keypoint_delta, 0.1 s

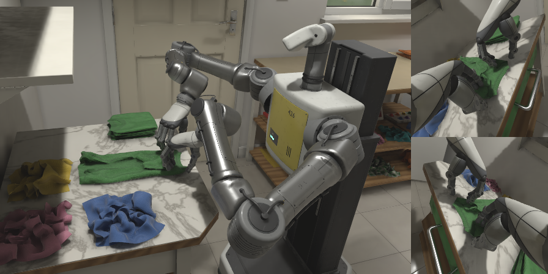R -78 625 1050, -7 99 -9, -58 -11 -81, 38, tips 14 24 134, 25 77 135, 6 78 135, -11 78 131. L -47 624 934, -11 99 3, 95 11 -30, 37, tips 14 -24 134, 25 -78 135, 6 -78 135, -12 -79 132. Base. Camera 1457, 2 49 87, 100 -5 0

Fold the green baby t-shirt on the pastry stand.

R499504500499499497504501504t500500500i500500500m500500500r500500500 L499504501t500499500i500501500m500500500r500501500 B500500500
